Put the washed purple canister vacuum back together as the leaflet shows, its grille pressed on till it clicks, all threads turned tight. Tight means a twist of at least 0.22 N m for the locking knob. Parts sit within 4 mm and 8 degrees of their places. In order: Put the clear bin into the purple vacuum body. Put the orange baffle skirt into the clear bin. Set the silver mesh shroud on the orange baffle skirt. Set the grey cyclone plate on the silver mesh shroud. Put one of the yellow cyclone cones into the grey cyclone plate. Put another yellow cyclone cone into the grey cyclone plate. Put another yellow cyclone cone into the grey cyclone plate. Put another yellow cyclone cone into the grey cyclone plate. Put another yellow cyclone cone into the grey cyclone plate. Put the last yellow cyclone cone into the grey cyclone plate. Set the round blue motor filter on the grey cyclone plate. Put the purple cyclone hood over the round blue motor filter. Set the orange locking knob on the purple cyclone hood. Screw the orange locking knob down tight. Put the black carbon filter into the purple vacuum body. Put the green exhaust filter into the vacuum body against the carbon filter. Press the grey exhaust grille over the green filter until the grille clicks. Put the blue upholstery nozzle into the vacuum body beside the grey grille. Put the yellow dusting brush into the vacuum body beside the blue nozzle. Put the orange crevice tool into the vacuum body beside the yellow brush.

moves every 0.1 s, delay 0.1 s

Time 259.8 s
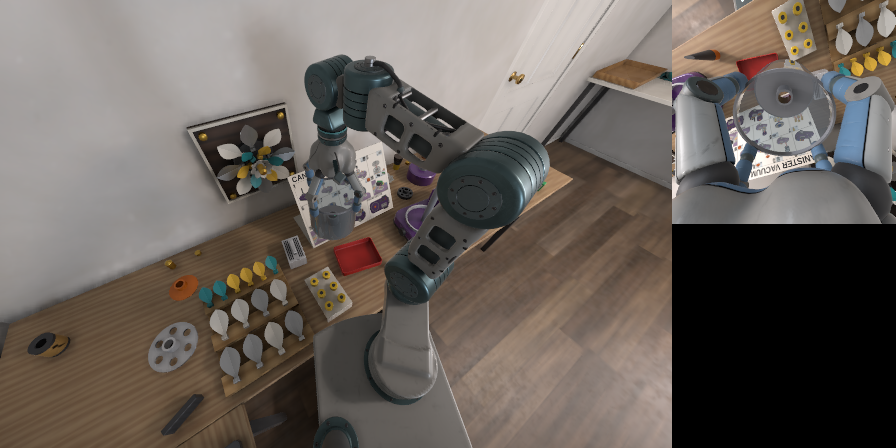C552 R504602360500600500420500560127t500427658i574500658m500573658r428500658e551548306 E492552

R562481514
R563483517
R563486519e514499498
R562489522
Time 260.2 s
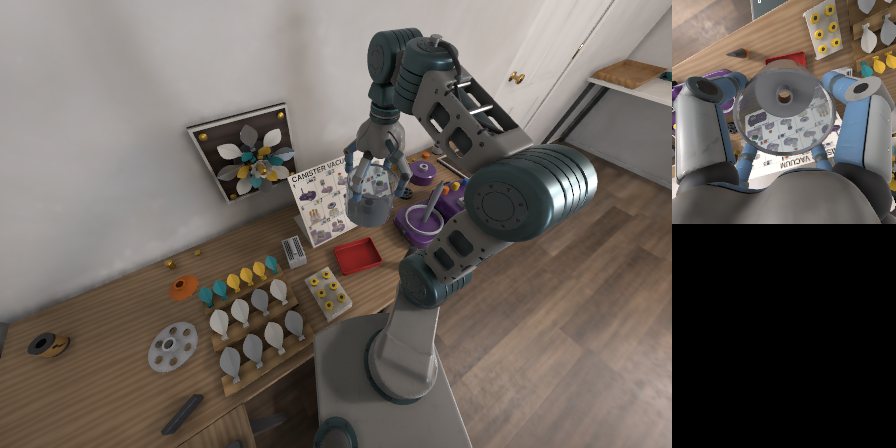C552 R530595366499600500420500560127t500427658i574500658m500573658r428500658e558548302 E492552

R562491524
R561494527
R561496528
R560498531
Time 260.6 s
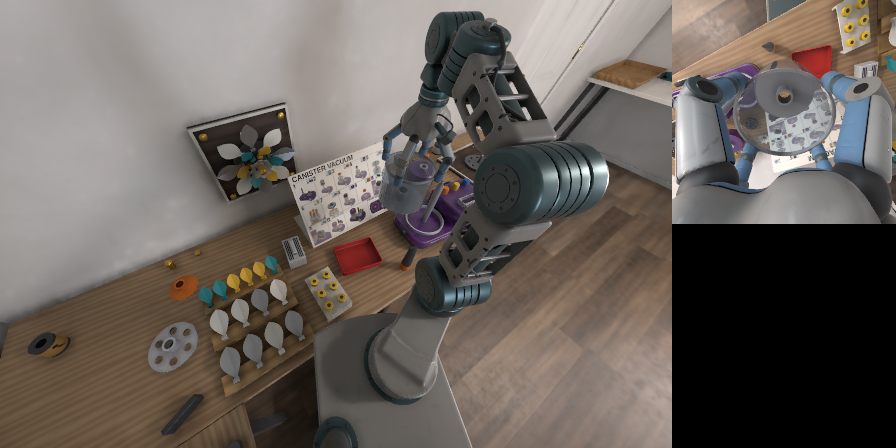C552 R555592377499600499420500560127t500427658i574500658m500573658r428500658e561548309 E492552

R559499533
R557500534
R555501534
R548502531
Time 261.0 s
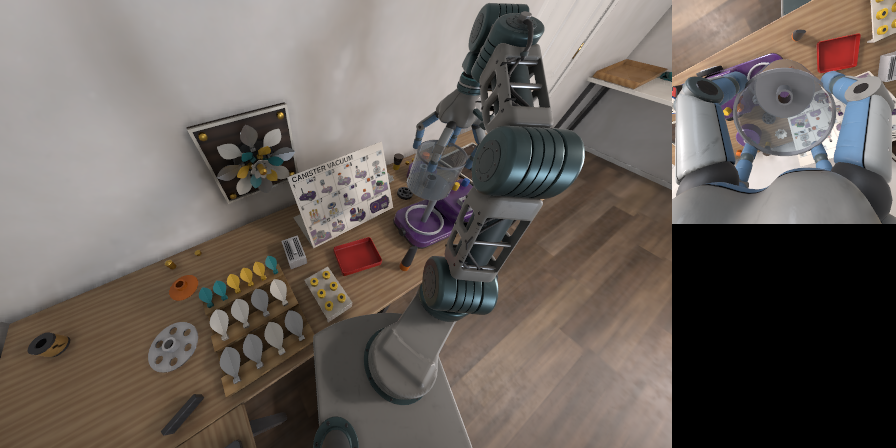C552 R579592391499600499420500560127t500427658i574500658m500573658r428500658e567552324 E492552

R539503527
R525506518
R512508509
R504506503
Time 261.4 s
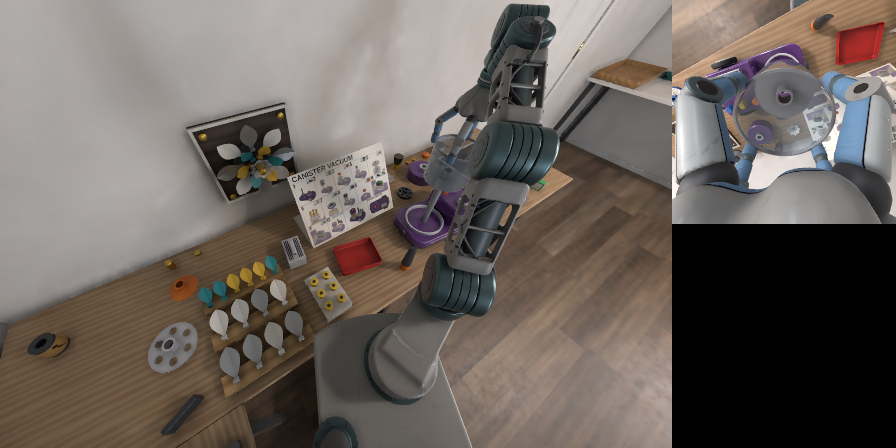C552 R590595398500600499420500560127t500427658i574500658m500573658r428500658e572557334 E492552

R501503501
hold
hold
hold
R500502500
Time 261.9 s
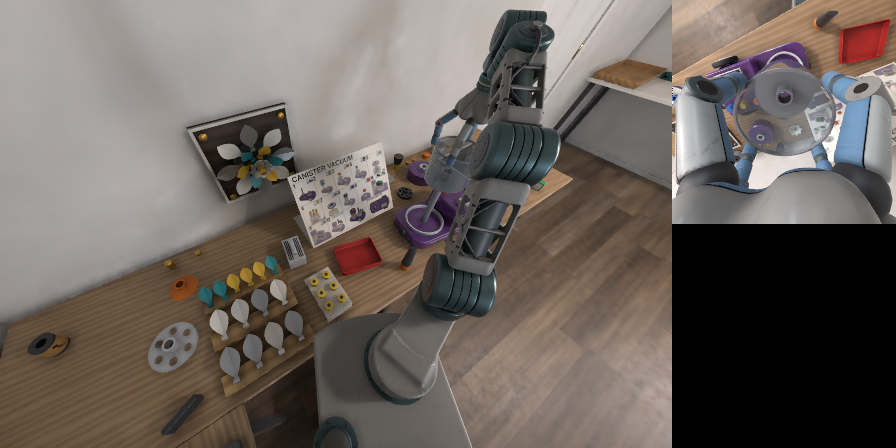C552 R590596399500600500420500560127t500427658i574500658m500573658r428500658e572557334 E492552

R500506501
R500511501
R500515501
R500517500i479501501m499479501
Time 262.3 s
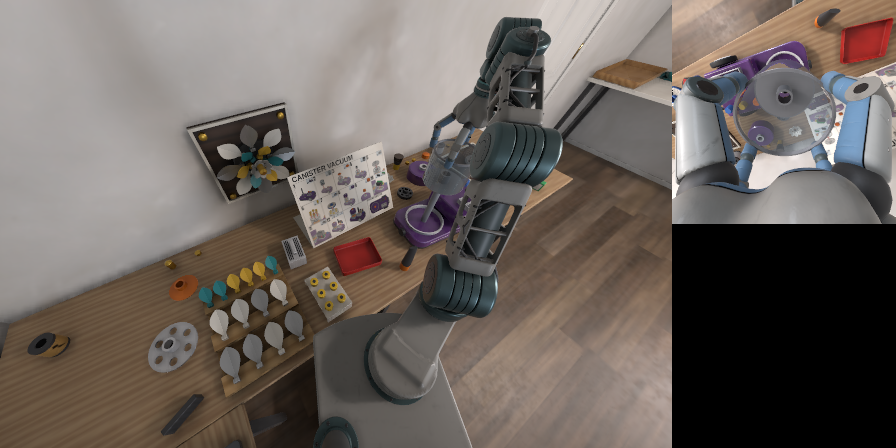C552 R590601399500600500420500560127t500427658i574500658m500573658r428500658e572557333 E492552

R500520499i479501501m499479501
R499527499i479501501m499479501
R500535500i479501501m499479501e507501491
R500539500i479501501m499479501e508503493
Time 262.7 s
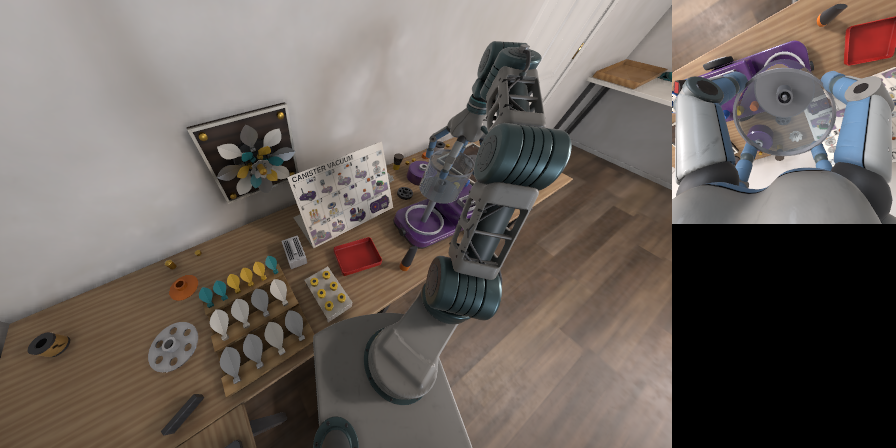C552 R590612399500600499420500560127t500427658i574500658m500573658r428500658e574556330 E492552

R501541500i479501501m499479501e505502495
R500541500i479501501m499479501
R500541500i479501501m499479501
R500540500i479501501m499479501
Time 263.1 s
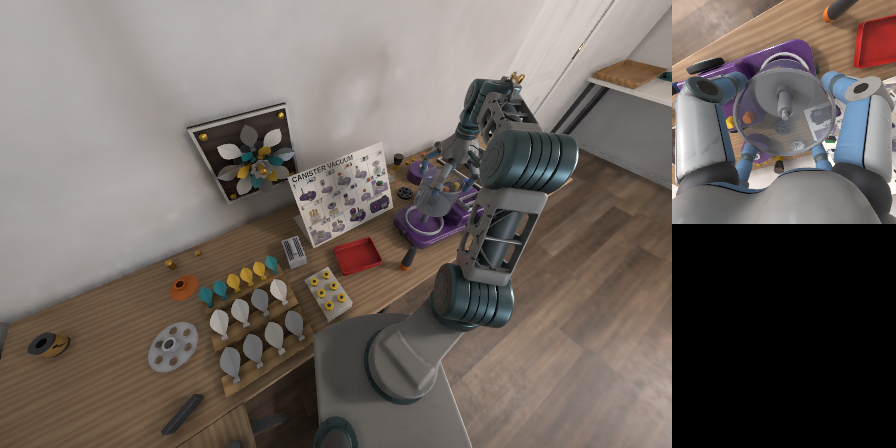C552 R590630399500600499420500560127t500427658i574500658m500573658r428500658e576557329 E492552

R500539500i479501501m499479501
R500537500i479501501m499479501
R500532500i479501501m498479501
R500523500i479501501m498479501
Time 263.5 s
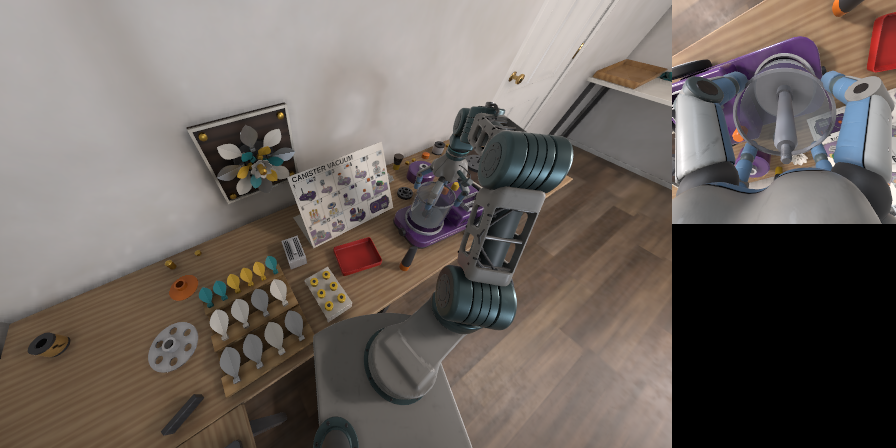C552 R590646399500600499420500560127t500427658i574500658m500573658r428500658e577560332 E492552

R500514500i479501501m498479501
R500506500i479501501m498479501
Ri479501501m498479501
Ri479501501m498479501
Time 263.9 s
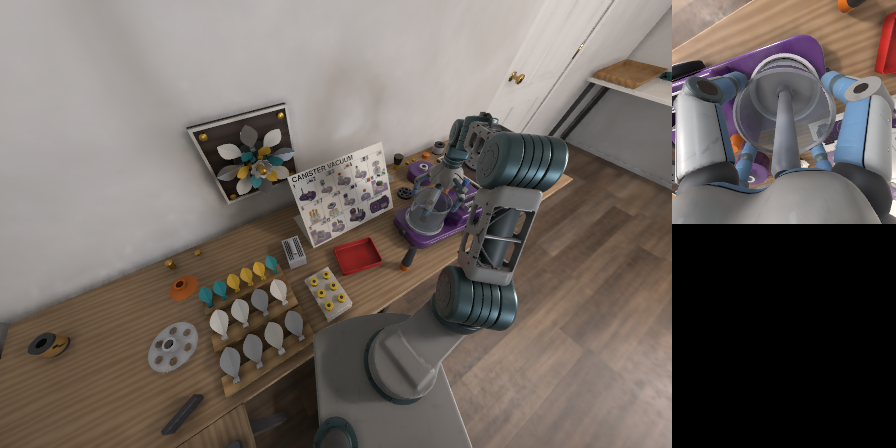C552 R590650399500600500420500560127t500427658i574500658m500573658r428500658e577560333 E492552

Ri479501501m498479501
Ri479501501m498479501
Ri479501501m498479501r520501501
Ri479501501m498479501r520501501
R500498500i479501500m498479500r520501500
Ri479501500m498479500r520501500
Ri479501501m498479500r520501500
Ri479501501m498479500r520501500
Ri479501501m498480500r520501500
R500500500t500507501i489500501m499490501r510500501
R500501500t500499500i499500500m500500501r499500500
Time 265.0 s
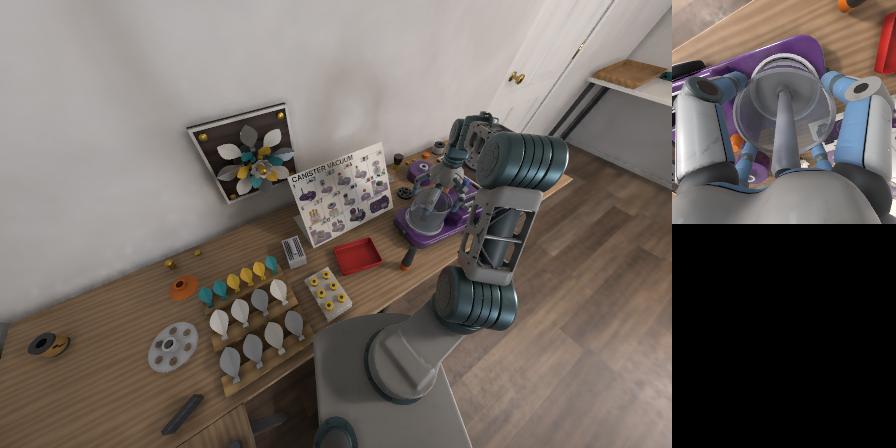C552 R590650399500600500420500560127t500427658i574500658m500573658r428500658e577560333 E492552

Rt500498500i502500500m500502500r498500500
R500499500t500496500i504500500m500504500r496500500
R500495500t500491500i509500500m500509500r491500500
R500488498t500491500i509500500r491500500
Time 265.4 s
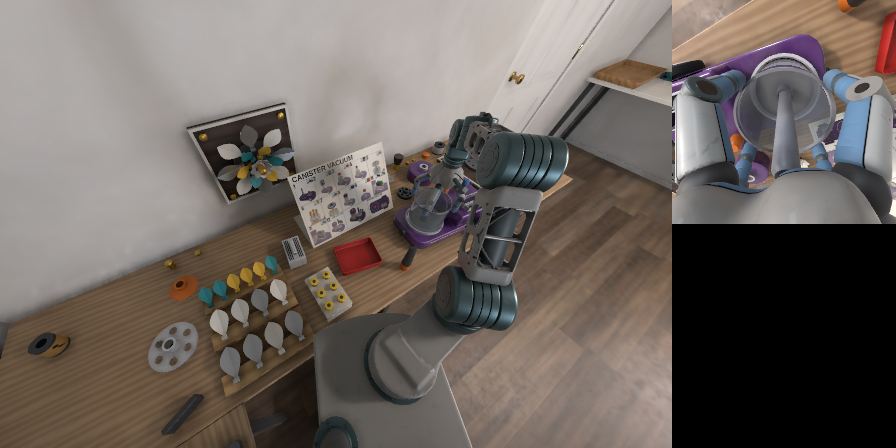C552 R590649399500600500420500560137t500422658i579500658m500578658r423500658e577560333 E492552

R497478493t500494500i505500500
R494468486
R491459479
R488454473
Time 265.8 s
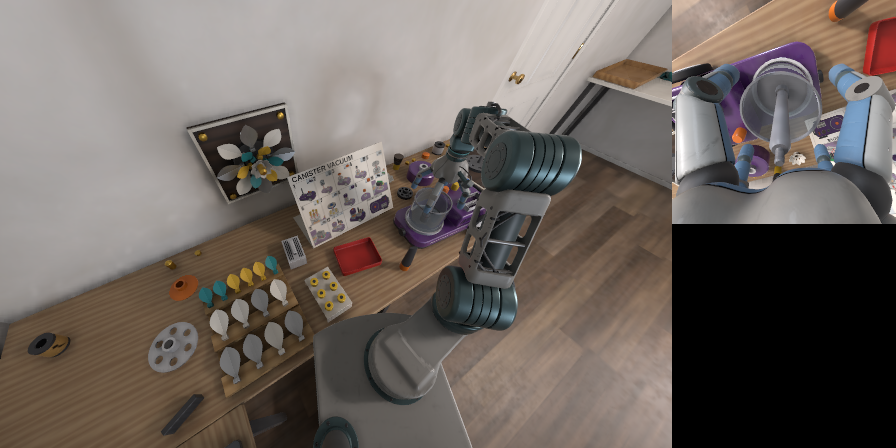C552 R588637394500600500420500560149t500416658i584500657m500584658r416500658e575555325 E492552

R488456471
R489462474
R491472480
R494483487
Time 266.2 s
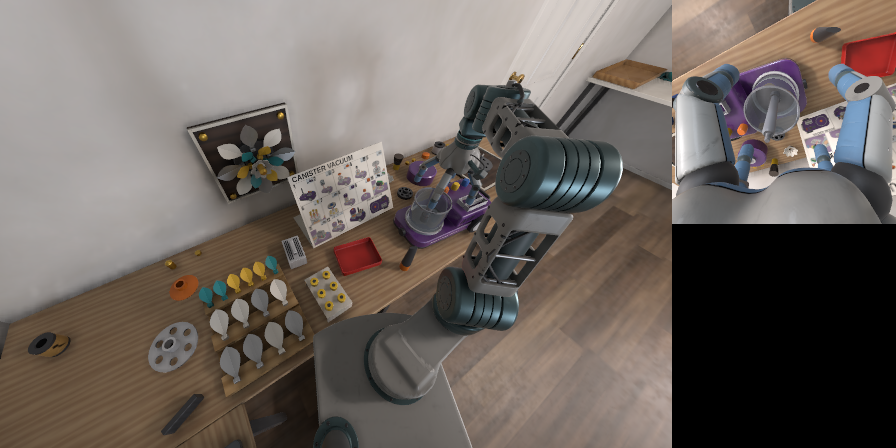C552 R584621384500600501420500560149t500416658i584500657m500584658r416500658e572550312 E492552

R497491492
hold
hold
hold
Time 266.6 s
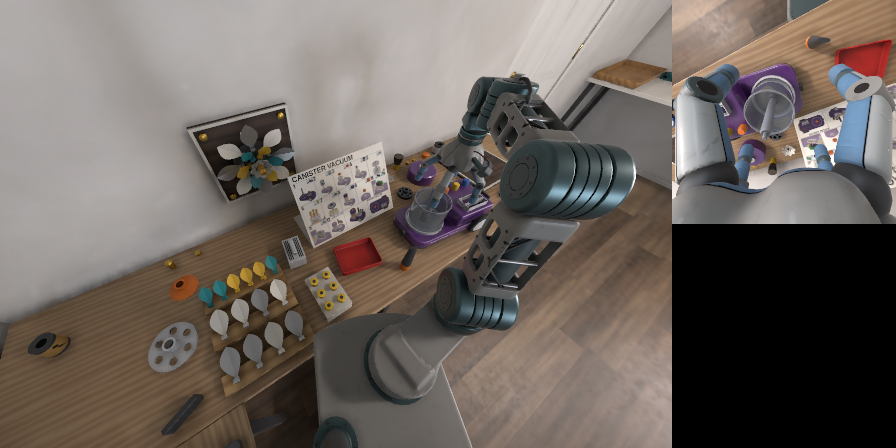C552 R583618381500600500420500560149t500416658i584500657m500584658r416500658e572550310 E492552

hold
hold
B499500503
B498500513
B496500528
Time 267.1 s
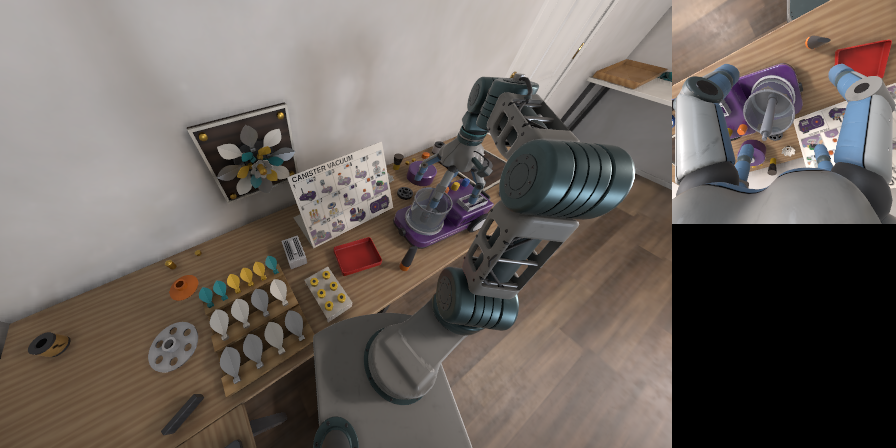C552 R583619381500600500420500560149t500416658i584500657m500584658r416500658e572550310 E492552

R498500500 B494500543
B492500554
B490499563
R499500500 B489499569
